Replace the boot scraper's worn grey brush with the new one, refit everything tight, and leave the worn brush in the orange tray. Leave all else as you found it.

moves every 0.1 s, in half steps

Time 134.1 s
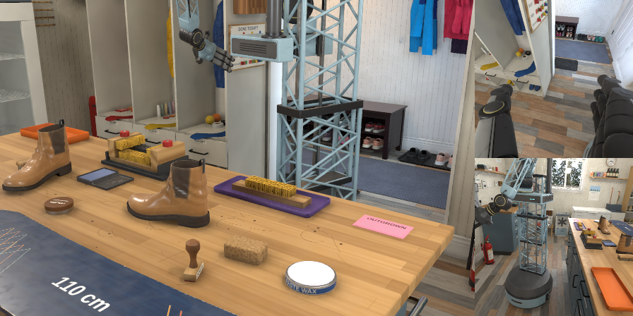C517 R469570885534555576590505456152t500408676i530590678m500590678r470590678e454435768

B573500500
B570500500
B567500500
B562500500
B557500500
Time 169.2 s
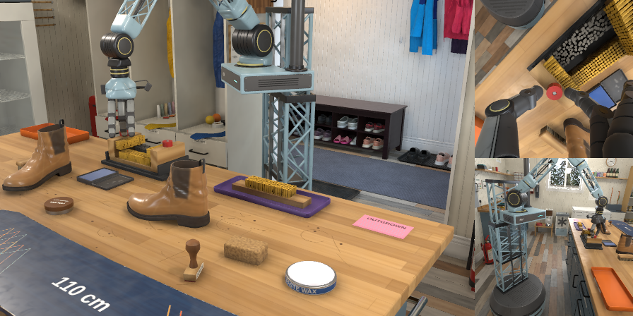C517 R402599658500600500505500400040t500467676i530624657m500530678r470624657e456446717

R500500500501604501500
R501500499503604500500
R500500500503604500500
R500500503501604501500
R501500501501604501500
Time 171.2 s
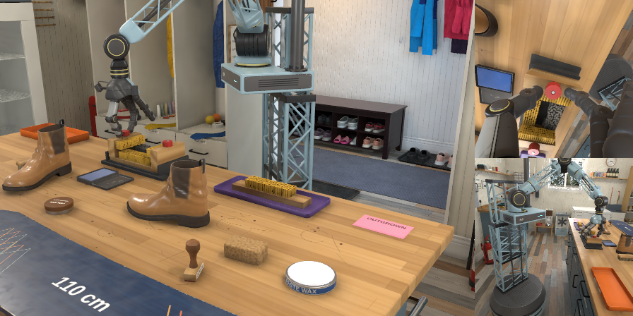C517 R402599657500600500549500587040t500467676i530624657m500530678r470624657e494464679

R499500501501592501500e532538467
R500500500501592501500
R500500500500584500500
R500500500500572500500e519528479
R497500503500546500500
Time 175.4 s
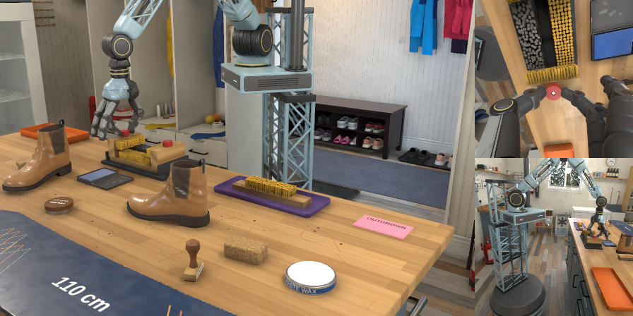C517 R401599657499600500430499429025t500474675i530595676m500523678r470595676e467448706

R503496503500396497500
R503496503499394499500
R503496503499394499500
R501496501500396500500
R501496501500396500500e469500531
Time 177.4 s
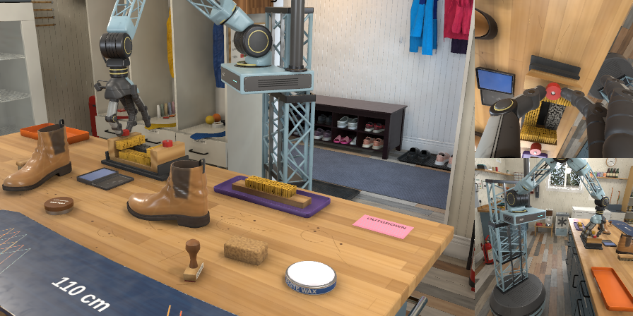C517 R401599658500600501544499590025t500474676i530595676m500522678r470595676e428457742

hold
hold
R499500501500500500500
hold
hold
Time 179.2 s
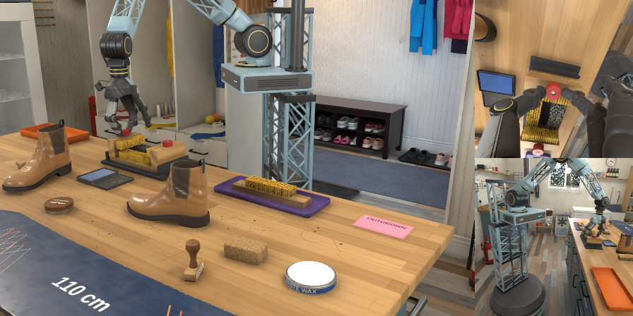C517 R401599658501600500548499588028t500473676i530595676m500524678r470595676e427457743

R500496500499520501500
R503500500500532500500t500499500m500500499
R501500501501558499500t500497500m500502500
R500500500500584500500t500494500i500509496m500507500r500508496
R501500499501598501500t500493500i500519490r500518490
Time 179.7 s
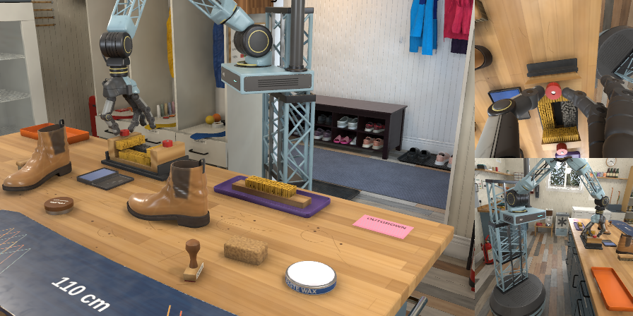C517 R401599658500600500574500567032t500471676i530595676m500526678r470596676e430455741

R503500500501602501500t500497500i500519489m500504500r500520488
R500500500501602501500i500514490r500518488
R500500500500602500500t500501500i500510492r500512491
R499500501501602499500i500510492r500508494
R500500503501602499500r500504496
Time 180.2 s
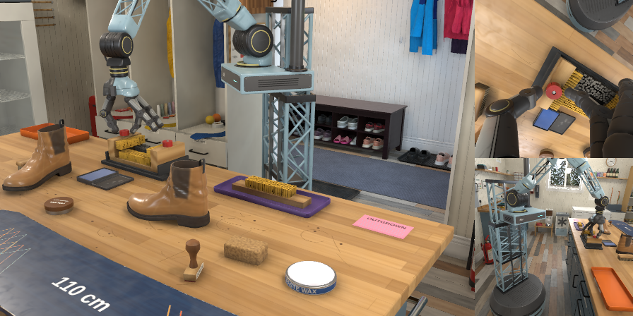C517 R401599657500600500596500472041t500467676i530621660m500531678r470622659e439450732

R501500501501602501500r500502498
R503498500501604501500i500501499r500502498
R501498499501606501500r500505496
R500500500501608501500e542492460
R500502500501608501500i500502498r500502498
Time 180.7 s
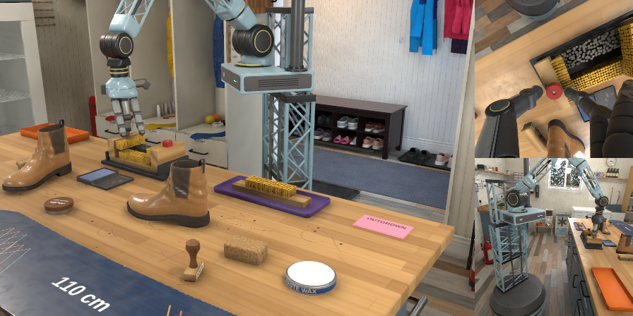C517 R401599657500600500542500409041t500467676i530623658m500531678r470624658e449447723

R501500501500606500500
R501500501500606500500
R499498501503606500500
R501500499503606500500
R501500499501608501500e543502458
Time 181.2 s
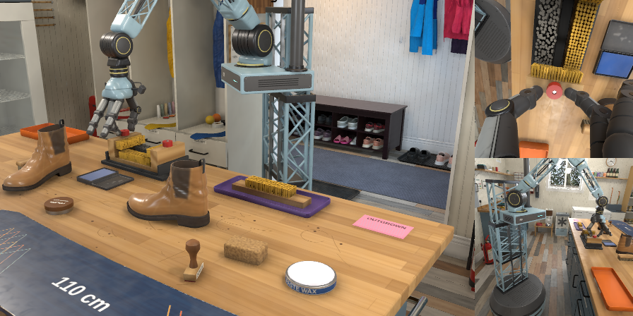C517 R402599657500600500440500420041t500467676i530623659m500531678r470625657e458447714

R501500501501608501500
R501498501501606501500
R500500500501604501500
R499502501501604501500
R500502500501604501500
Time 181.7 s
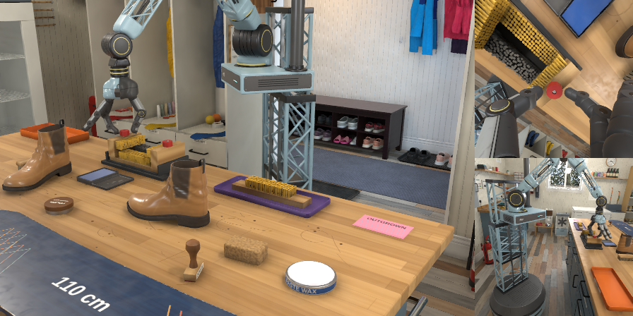C517 R402598657500600500400500494041t500467676i530623659m500531678r470625657e469448704

R500500500501602501500
R500500500501598501500
R501500501500586500500
R501500501500570500500e530514473
R499500501501540501500
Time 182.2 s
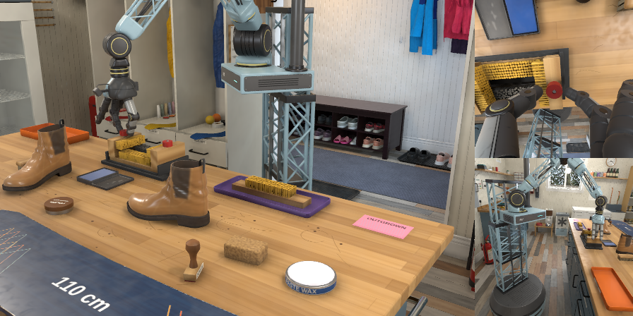C517 R402598657500600500435500576041t500467676i530623659m500531678r470625657e477451697

hold
hold
hold
hold
Ri500502498m500499500
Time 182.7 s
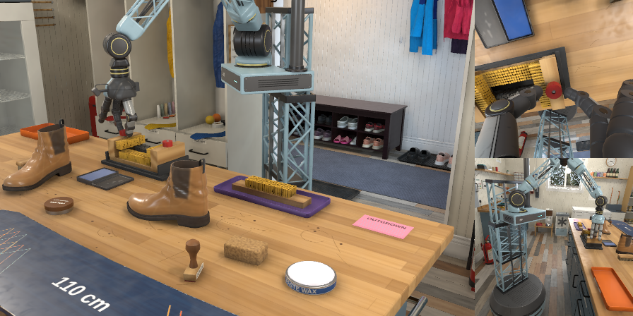C517 R402599657500600500439500579041t500467676i530623659m500531678r470625657e478452695

R497498500t500504500m500496500
R496498502t500505500m500494500
Rt500505500
R500500500500496500500t500505500m500494500
R500500500499472499500t500499500m500494500
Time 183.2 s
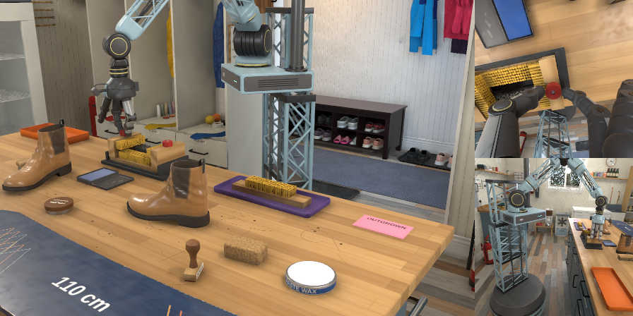C517 R401598657500600500438500579030t500472676i530622659m500525678r470625657e478452695

R500500500499444499500t500499500m500498500
R499500501499418499500t500505499i500501499m500491497r500498502
R500500500500404500500t500512497i500498502m500484494r500493506
R500498500499396499500t500516495i500494505m500478491
R501498501499394499500i500492507r500492506
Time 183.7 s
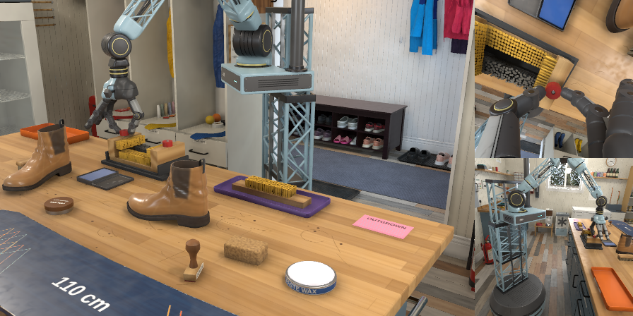C517 R401599657500600500402500518026t500473676i530619662m500522678r470619662e470449703

R501498501499394499500t500514495i500492506m500477491r500492506
R501498501499396499500i500493505r500492506
R501498501499396499500i500494504r500492505
R500496503499396499500i500494504m500478491r500492505
R500496503499394499500r500492505
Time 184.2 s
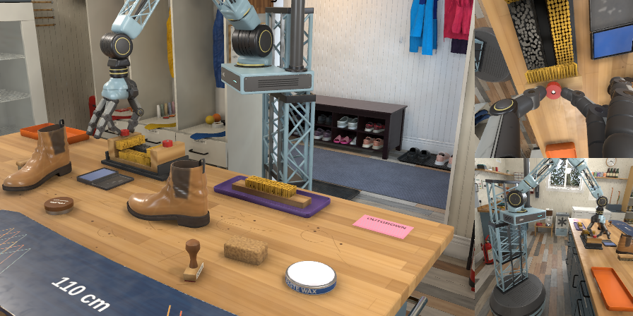C517 R401599657499600500429500430025t500474675i530608670m500522678r470607670e460447712

R500496503499394499500i500496502r500492505
R502496504499396499500e468498533
R502496504499396499500
R500496503499396499500i500496502
R499496504499394499500
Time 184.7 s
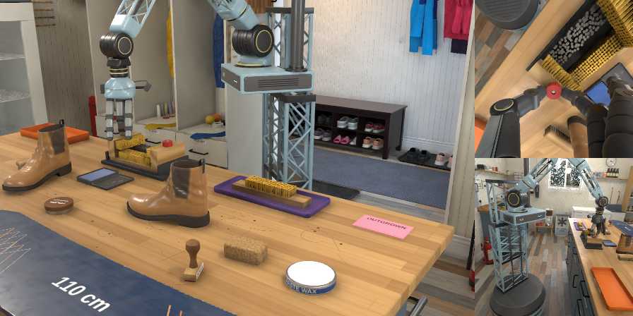C517 R401599657500600500506500400025t500474675i530604672m500522678r470600675e451447721

R499496504500394500500i500495502m500477491
R499496504500396500500
R499496504500396500500i500496502
R499496504499396499500i500496502
R499496504500396500500
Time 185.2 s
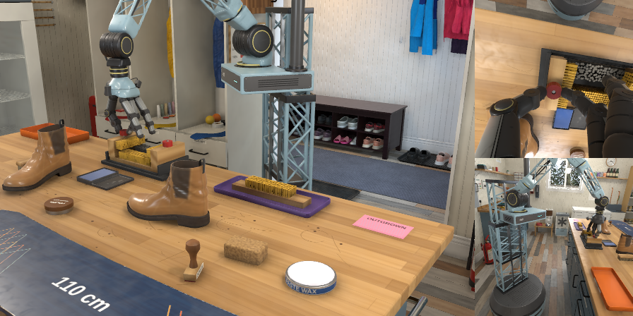C517 R401599657500600500590500456025t500474675i530596676m500523678r470599675e441449730

R497496506500396500500
R496496504500396500500e466514531
R496494504499398499500
R496494504500400500500
R496494504500400500500
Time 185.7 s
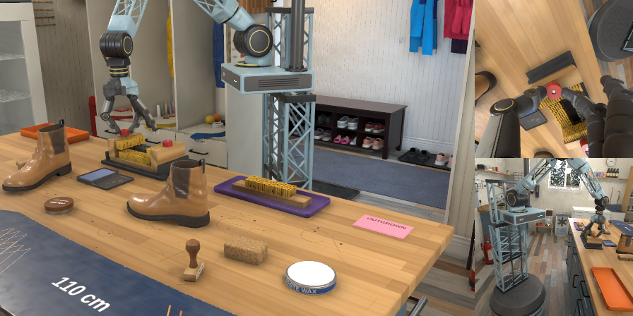C517 R402599657500600500589500546025t500475675i530595677m500523678r470599675e432454739

R496492504500408500500
R496490504500420500500
R496490504500446500500
hold
R494492503500496500500
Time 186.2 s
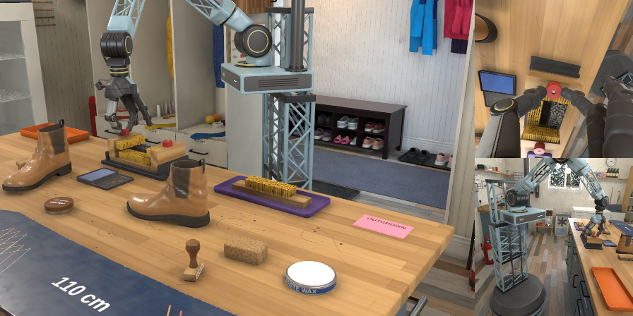C517 R402599657500600500548500588025t500474675i530595677m500523678r470599675e426458745

hold
R499500501500500500500
hold
R499498501
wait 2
R500500500500500500500
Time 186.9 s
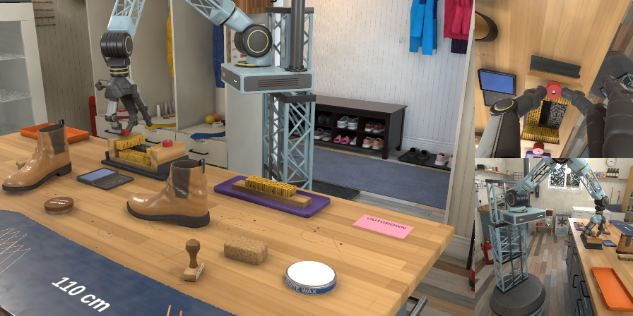C517 R402599657500600500547500588025t500475675i530595677m500523678r470599675e425458745

hold
hold
hold
R500500500500500500500
hold
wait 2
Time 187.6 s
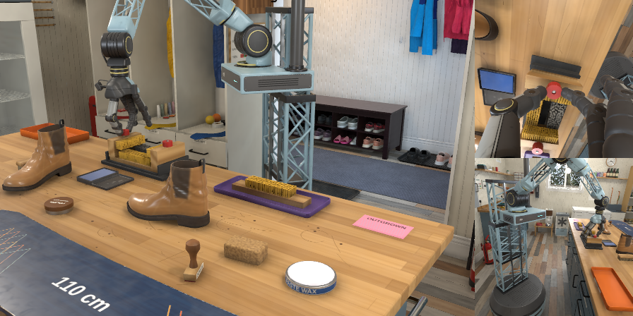C517 R402599657500600500546500589025t500475675i530595677m500523678r470599675e425458745

R497494503500508500500t500509497m500482493
R494490503500514500500t500503499m500494498
R494492503500516500500t500499500m500501500
R497494503500516500500
R500498503500522500500t500499500
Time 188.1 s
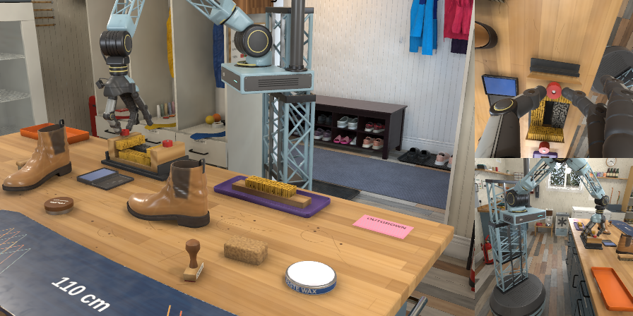C517 R401598658500600500555500583028t500474675i530595677m500525679r470599675e426457745

R501500501501534499500t500498500m500500499
R501502499503560500500t500496500m500503500
R501502499501586501500t500493500i500510495m500507500r500508495
R504502498501598501500t500495500i500517491m500506500r500514491
R503500503500600500500i500519489r500519487
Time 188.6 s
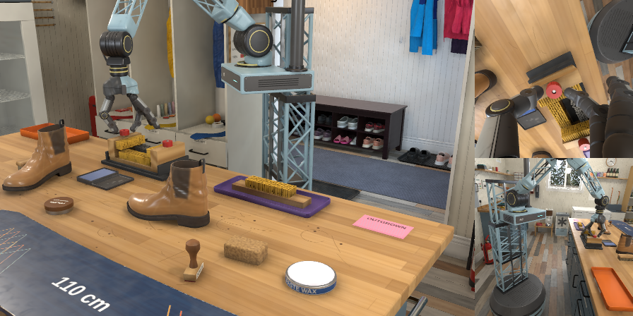C517 R402598657500600500595500531040t500468676i530607670m500531679r470609669e432453739

R501500501500600500500i500515490m500501499r500515489
R500502500500600500500i500511491r500511491
R501500499503602500500i500509492m500499500r500507495
R501500501503604500500i500507494
R501500501501598501500
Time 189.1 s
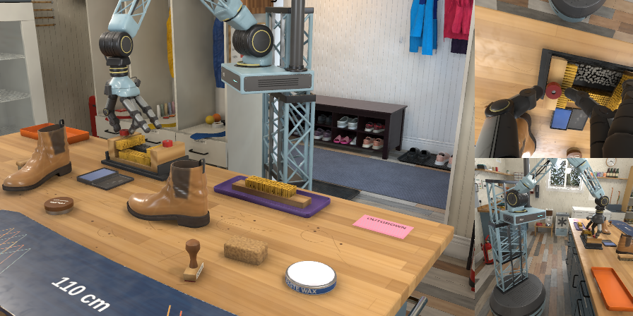C517 R402598657501600500587500451040t500467676i530622659m500531678r470625657e441449730

R501502501501586501500
R500500500500564500500r500501499
R500500500500532500500
hold
R500500503500500500500r500502498
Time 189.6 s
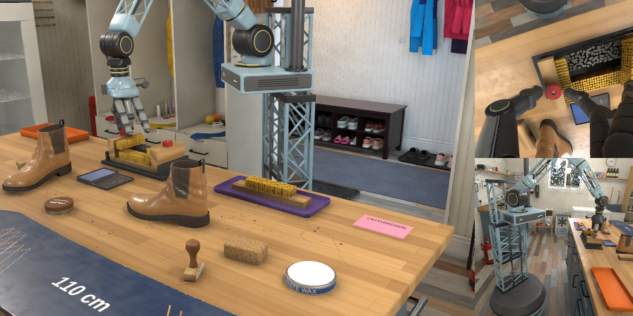C517 R402598657500600500555500417040t500467676i530625657m500530678r470623659e446448726

hold
R500500500t500502500m500497500
Rt500504500m500495500r500502498
Rm500495500
Rt500504500m500495500
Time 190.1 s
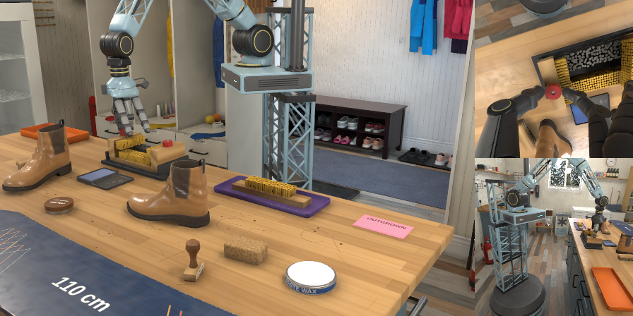C517 R402598657500600500555500417032t500471675i530625657m500526678r470622659e446448726

Rt500504500m500495500
Rt500504500m500495500
Rt500501500m500498499
Rt500505498i500497503m500490496r500501499
Rt500511496i500493506m500482493r500497503
Rt500513495i500493506m500478491r500493506
